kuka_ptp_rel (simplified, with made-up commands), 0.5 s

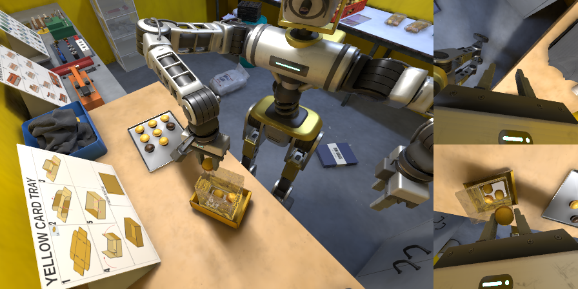R joints 108 21 -101 93 -73 85 59, 438 -49 196, 0 0 -100, 18 -98 0, 36. L joints 137 89 -119 132 -78 103 -37, 287 341 212, 0 0 -100, 99 16 0, 44. Torso joints 490. Base. Camera 669 180 689, -47 -40 -79, -60 80 -4

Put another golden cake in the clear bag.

R: PTP_REL {A1 -9.40, A2 -7.34, A3 -4.25, A4 -9.70, A5 -6.18, A6 -6.90, A7 -1.88}
R: GRIP(35.8)
